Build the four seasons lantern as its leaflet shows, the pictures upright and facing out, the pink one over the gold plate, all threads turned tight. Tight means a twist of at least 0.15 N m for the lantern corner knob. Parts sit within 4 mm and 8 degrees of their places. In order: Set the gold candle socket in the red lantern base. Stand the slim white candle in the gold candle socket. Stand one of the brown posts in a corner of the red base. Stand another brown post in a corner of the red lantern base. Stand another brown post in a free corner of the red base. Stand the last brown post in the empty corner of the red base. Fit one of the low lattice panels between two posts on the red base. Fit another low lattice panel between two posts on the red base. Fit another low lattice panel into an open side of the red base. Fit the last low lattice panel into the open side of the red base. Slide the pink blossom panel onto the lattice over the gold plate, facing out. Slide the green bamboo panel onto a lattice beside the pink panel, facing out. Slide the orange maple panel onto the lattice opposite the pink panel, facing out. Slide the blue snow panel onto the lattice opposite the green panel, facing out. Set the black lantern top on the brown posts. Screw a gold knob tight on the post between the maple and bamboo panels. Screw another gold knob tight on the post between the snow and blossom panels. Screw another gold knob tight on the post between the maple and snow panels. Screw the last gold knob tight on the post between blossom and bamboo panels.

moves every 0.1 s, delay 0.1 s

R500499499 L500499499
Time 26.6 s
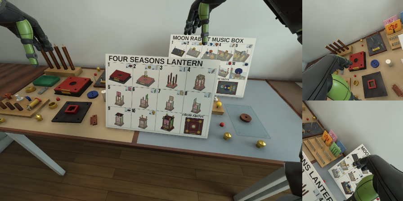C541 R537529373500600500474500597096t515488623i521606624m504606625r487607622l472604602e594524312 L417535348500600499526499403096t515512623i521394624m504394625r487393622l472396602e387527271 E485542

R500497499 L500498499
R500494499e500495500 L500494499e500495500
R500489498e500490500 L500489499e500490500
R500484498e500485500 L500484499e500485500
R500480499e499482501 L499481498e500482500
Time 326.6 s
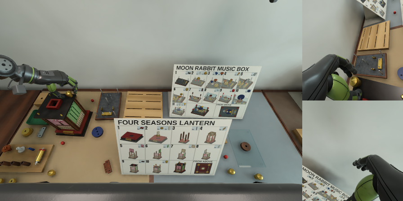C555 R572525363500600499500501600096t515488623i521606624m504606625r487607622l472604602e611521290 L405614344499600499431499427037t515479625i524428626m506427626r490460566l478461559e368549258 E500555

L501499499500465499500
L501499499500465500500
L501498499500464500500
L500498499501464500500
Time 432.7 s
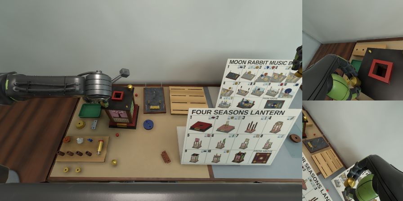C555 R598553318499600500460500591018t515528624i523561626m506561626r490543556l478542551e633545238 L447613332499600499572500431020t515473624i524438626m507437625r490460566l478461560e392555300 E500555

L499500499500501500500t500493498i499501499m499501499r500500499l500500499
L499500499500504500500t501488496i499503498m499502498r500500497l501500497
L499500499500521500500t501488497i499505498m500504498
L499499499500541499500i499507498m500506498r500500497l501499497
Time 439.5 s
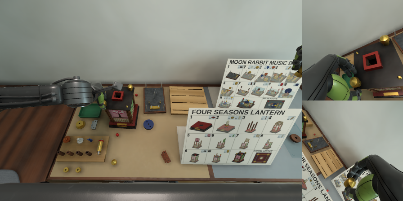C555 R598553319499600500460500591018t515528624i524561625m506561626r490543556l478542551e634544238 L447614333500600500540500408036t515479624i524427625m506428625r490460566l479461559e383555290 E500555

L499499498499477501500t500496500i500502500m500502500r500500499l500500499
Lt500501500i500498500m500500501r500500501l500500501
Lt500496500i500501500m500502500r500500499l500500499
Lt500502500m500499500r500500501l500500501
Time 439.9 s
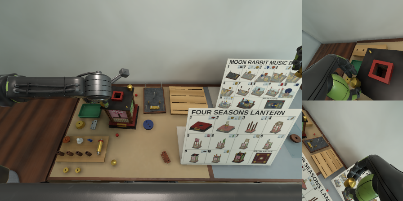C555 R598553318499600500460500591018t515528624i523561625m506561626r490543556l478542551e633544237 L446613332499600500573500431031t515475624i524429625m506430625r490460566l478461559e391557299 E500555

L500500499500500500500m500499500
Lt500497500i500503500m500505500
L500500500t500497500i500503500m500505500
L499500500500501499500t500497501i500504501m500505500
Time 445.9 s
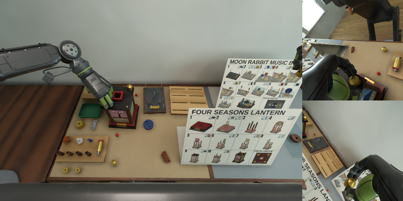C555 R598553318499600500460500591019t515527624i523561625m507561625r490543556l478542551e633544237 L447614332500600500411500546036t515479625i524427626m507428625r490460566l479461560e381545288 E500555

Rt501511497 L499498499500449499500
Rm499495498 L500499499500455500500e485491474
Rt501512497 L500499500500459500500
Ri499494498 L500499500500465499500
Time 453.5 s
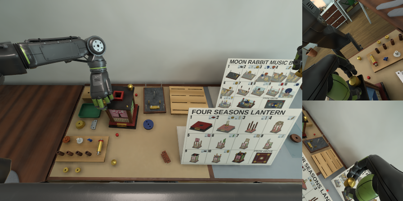C555 R598553318499600500460500591018t516528624i524561625m506561625r490543556l478542551e633544238 L448613332501600499489501599031t515476624i524430625m506430625r490460566l479461559e401544307 E500555

L499497497t500491498i499505499m500504498r500500499l500500499
Lt500502500i500499500m500499500r500500501l500501500
Lt500493498i500503499m500504499r500500499l500500499
Lt500503501i500503501m500503501r500500501l500500501
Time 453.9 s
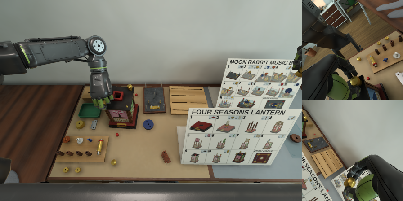C555 R598553318499600500460500591018t516528624i524561625m506561625r490543556l478542551e633544238 L447613332499600499489501599024t515473623i523433625m506433624r490460566l479461559e401544307 E500555

Lt500504501i500503501
Li500497500m500503501
Lm500504500
Li500497500m500505500
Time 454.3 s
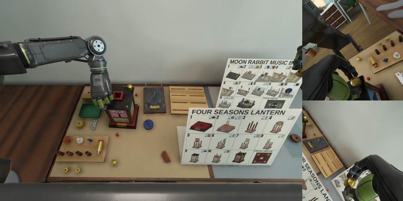C555 R598553318499600500460500591018t516528624i524561625m506561625r490543556l478542551e633545238 L448613332499600499489501599025t515476624i524434625m506437625r490460567l478461560e401544307 E500555

Rt500512497 Lt500494499i500503500m500502499r500500499
Lt501484496i499509498m499506497r500500497l500500498
Lt502475492i498514496m499510494l501500497
L499499499500502500500t502482495i499508498m500509496r500500497
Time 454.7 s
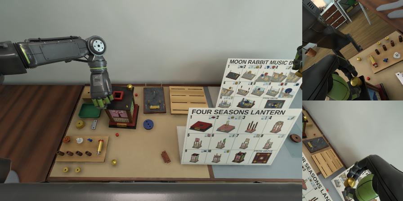C555 R598553318499600500460500591018t515528624i524561625m506561625r490543556l478542551e633544238 L447613332499600499489501599019t515471623i523436625m506439625r490460565l478461559e401544307 E500555

L499499498500509500500i499508498m500509496r500500497l501499497
L499499498500517500500r500500497
L499499499500522500500t501484495r500500497l500500498
L499499499500523500500t499482494i499509497r500500497l500500498
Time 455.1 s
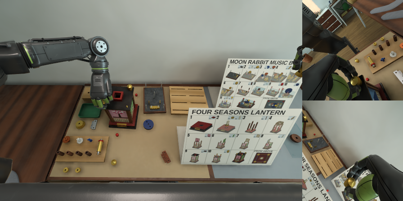C555 R598553318499600500460500591018t515528624i524561625m506561625r490543556l478542551e633544238 L448613332499600499506501600018t518471624i523436625m506440624r490460561l479460555e404544309 E500555

L499499499500523500500t498480493i499511497m500509496l500500498e511495506
L498499499500522500500t497477492i499513496m500510495r500499497l500499498
L498499499500522500500t496476491l500499498
L498499499500521501500i498514495
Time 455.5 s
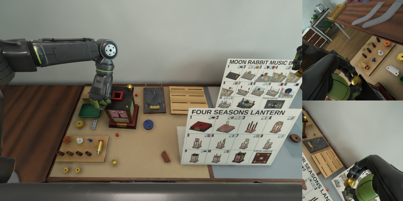C555 R598553318499600500460500591018t515528624i524561625m506561625r490543556l478542551e633545237 L447613332499600499538501592016t520470623i524436625m506441624r490460558l478459553e407543311 E500555

L499499499501513500500t495477491r500499499l500499499
L499499499501505500500
hold
Lt493477492r499498499
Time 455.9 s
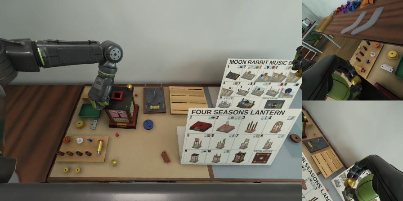C555 R598553318499600500460500591018t515528624i524561625m506561625r490543556l478542551e633545238 L447613332499600500552500585016t520470623i523436625m506441624r490459556l478458551e408543311 E500555

Lt495483494i499511497m500507497r500499500
L499499500499500500500t498494498i500504499m500503499
Lt500501500i500499500m500499500r500501500
Lt500503500i500497500m500497500r500501500
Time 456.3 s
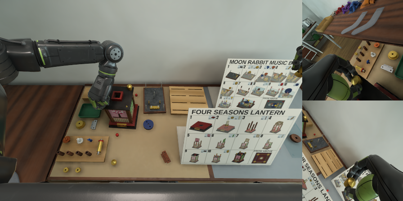C555 R598553318499600500460500591018t515528624i524561625m506561625r490543556l478542551e633545238 L447613332498600499552502586018t521471623i524435625m506440624r490458556l478458551e408543311 E500555

L498499499500499500500t500505500i500495500m500495500
Lt497507500i500493500m500489500r500500503l501502502
L499499499t496505501i500496500m500488500r500501504l500501502
Lt496502501i500499500m500493501r500501507l500502505
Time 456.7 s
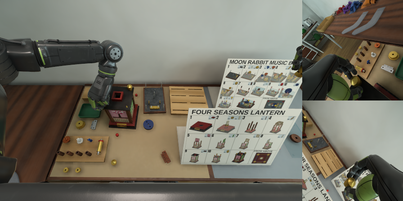C555 R598553318499600500460500591018t515528624i524561625m506561625r490543556l478542551e633544237 L447613332498600499551502586032t519477624i524428625m506432625r490459558l479459552e408543311 E500555

L500499499500496499500m500499501l500500504
L499500499500478499500r500500504l500500502e494502497
L498500499500460500500t499500500l500500502
L498500499500452500500r500500502e481504489
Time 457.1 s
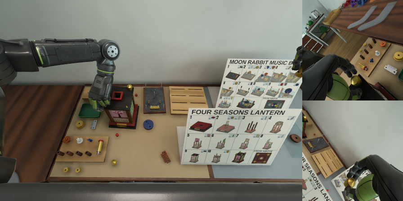C555 R598553318499600500460500591018t515528624i524561625m506561625r490543556l478542551e633545237 L447613332499600499532501595034t516478624i524428625m506428625r490460564l478460556e407543311 E500555

L498499499500454499500
L499499499500470499500l501501502
hold
hold
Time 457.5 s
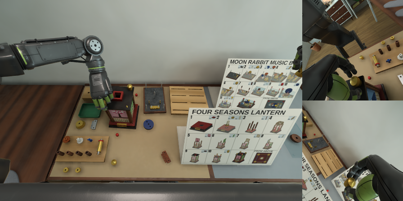C555 R598553318500600500460500591018t515528624i524561625m506561625r490543556l478542551e634544238 L448613332500600498478502598034t515478624i524429625m506428625r490460566l479461559e400545306 E500555

L500499499
hold
hold
L498499498
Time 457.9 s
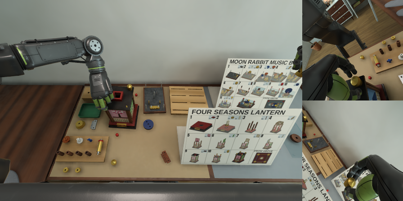C555 R598553318499600500460500592018t515528624i524561625m506561625r490543556l478542551e633544238 L448613332500600498479502598034t515478624i524429625m506428625r490460566l479461559e399545306 E500555

L498499498
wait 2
L498499499t500496500i500504500m500504500
L497499499t500494499i500503500m500503499r500500499
Lt500496500i500504500m500505500r499500500
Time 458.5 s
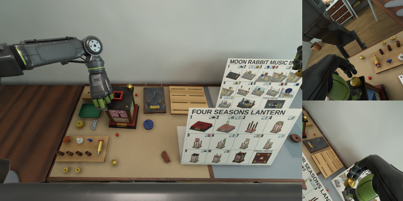C555 R598553318499600500460500591018t515528624i524561625m506561625r490543556l478542551e633544238 L447613332500600498479502598030t515476624i524431625m506430625r490460566l479461559e399545305 E500555

Lt500496500i500505500m500505500
Lt500502500
Li500505500m500505500
Li500505500m500505500
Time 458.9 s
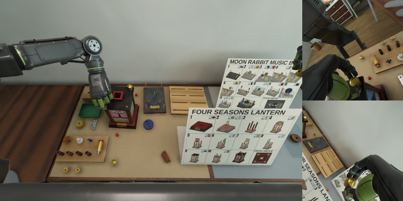C555 R598553318499600500460500591018t515528624i524561625m506561625r490543556l478542551e633544238 L447613332500600498479502598023t515474624i524436625m506436625r490460566l479461560e399545305 E500555

Li500505500m500505500
L498499499501499500500t500498500i500501500m500502499
Lt501487497i499505498m500506497r500500498l500499499
Rt501512497i498494498m500495498 Lt502477494i498510496m500510495r500500497l501500497
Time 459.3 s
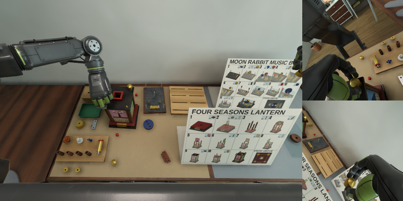C555 R598553318499600500460500591018t515528624i524561625m506561625r490543556l478542551e633544238 L447613332500600499478501598021t515475624i524439626m506438626r490460566l479461559e398545305 E500555

L499499499500502500500t503473491i498513495m499514494l501500497
L499499499500510500500m499514493r500500497l501500497
L499499499500518500500t502474491i497514495m499515493r500500497
L499499499500521501500l500500498e514495509
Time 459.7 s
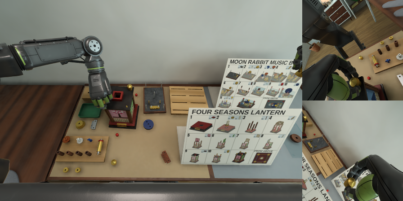C555 R598553318499600500460500591018t515528624i523561625m507561625r490543556l478542551e633544238 L447613332500600499484501599017t516472624i524440625m506439625r490460563l479461556e399545306 E500555

L499499499500522501500r500499497l500500498
L499499499500522500500
L499499499500523500500t496474490i498515494m500512494r500499497l501499498
L499499499500523500500
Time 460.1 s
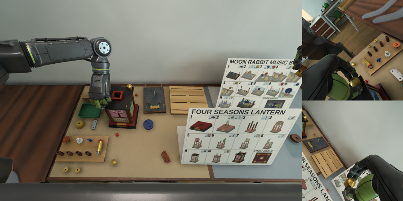C555 R598553318499600500460500591018t515528624i523561625m507561625r490543556l478542551e633544238 L447613332499600499520501598016t522471624i523439625m505442624r490459559l479461554e405543309 E500555

L499499499500521500500t492475490i498516494m500510495r500499498l500499498
L499499499500513500500
L499499499500505500500t490475491r500499499l500499499
Lt489476491r500499499
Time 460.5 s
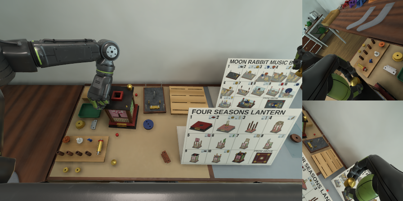C555 R598553318499600500460500591018t515528624i523561625m507561625r490543556l478542551e633544238 L447613332499600499542501591015t523470624i523439625m505442624r490458557l478459551e407543310 E500555

hold
Lt492482494i499512496m500508497
Lt496494499i500504499m500503499
L499498499t500501500i500499500m500499500
Lt500503500i499497500m500497500
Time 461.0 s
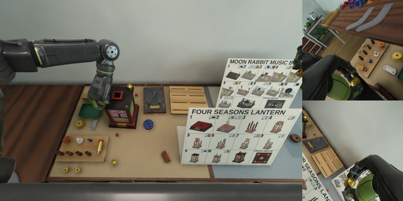C555 R598553318499600500460500591018t515528624i523561625m507561625r490543556l478542551e633544238 L447613332499600499542501591017t523472624i524438626m504441625r490458556l478459551e407543310 E500555

Lt500504500i499495500m500495500
Lt495509500i500489500m501487500r500501504l500501504
Lt494507501i500491500m502486500l500501503
Lt494503500m502492500r500502507l500502506
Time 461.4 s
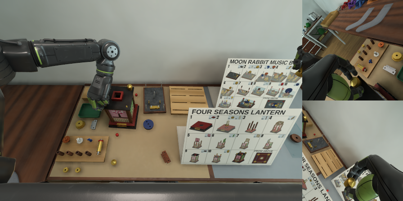C555 R598553318499600500460500591018t515528624i523561625m507561625r490543556l478542551e633544238 L447613332499600499543501590036t519480624i524428626m505429625r490459559l478460554e407543310 E500555

Li500499500m501499500r500501505
Lt498499500r500501505l501501504
Lr500500502
Lr500500501
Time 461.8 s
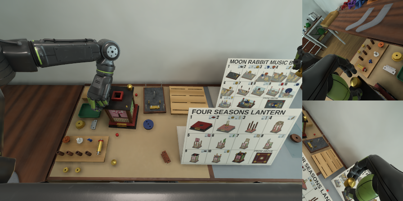C555 R598553318499600500460500591018t515528624i523561625m507561625r490543556l478542551e633544238 L447613332499600499543501590037t516479624i524427626m506428625r490460566l479461559e407543310 E500555

Lr500500501l500500501
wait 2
L498485498e499490499
L499472497t499504500i500496500m500495500e497483497
L501471488501496500500e492485494
L503482476500491500500e488492492
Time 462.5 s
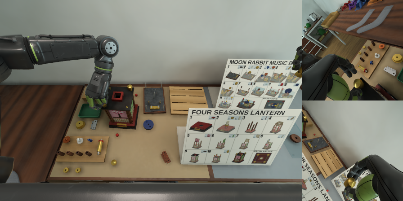C555 R598553318499600500460500592018t515528624i523561625m507561625r490543556l478542551e633545237 L447606331499600500542501591041t515481624i524425626m506425625r490460566l479461560e405539309 E500555

L505495463500486500500t500502500e483497489
L507508455500484499500e481504488
L507517450499483499500e482508488
L508520450499483499500
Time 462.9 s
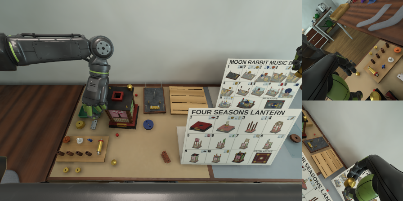C555 R598553318499600500460500591018t515528624i523561625m507561625r490543556l478542551e633545237 L450606315499600500523500597046t515484624i524423626m506423625r490460566l479461560e397539304 E500555

L508525451499483500500
L507528454499483500500
L506533458499483499500
L505538462500483499500e488521489
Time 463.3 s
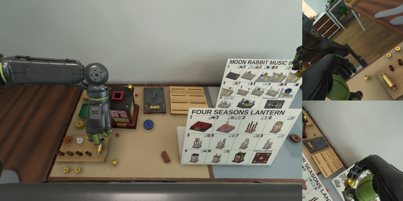C555 R598553318499600500460500591018t515528624i523561625m507561625r490543556l478542551e633545238 L453617295499600499498501600046t515484624i524423626m506423625r490460566l479461560e391546299 E500555

L504543469500483499500e491521491
L504545476500484499500
L502542483500486499500
L501538489500487499500
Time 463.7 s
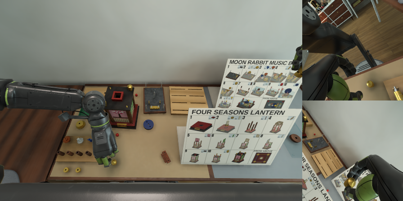C555 R598553319499600500460500591018t515528624i523561625m507561625r490543556l478542551e633545238 L456636283499600499474501597046t515484624i524423626m506423625r490460566l479461560e388556296 E500555

L499533494500489499500
L499527496500492499500
L499515498501495500500
hold
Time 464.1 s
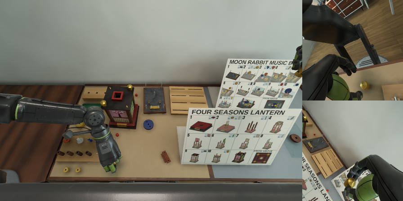C555 R598553319499600500460500591018t515528624i523561625m507561625r490543556l478542551e633545238 L456648281500600498461501592046t515484624i524423626m506423625r490460566l479461560e388562294 E500555

hold
hold
Rt500512497i500495499m499495499
hold
